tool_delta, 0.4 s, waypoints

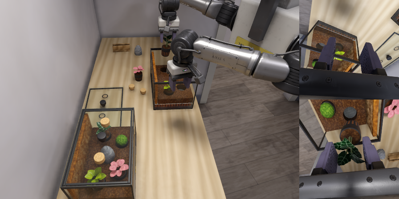R 88 475 925, 0 100 0, -100 0 -3, 48. L 114 493 589, 0 100 0, -95 0 -31, 48. Base. Camera 739, 0 70 72, 100 0 0

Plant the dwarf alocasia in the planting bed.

R500499578500500501498 L500499500500500500500 B500500500
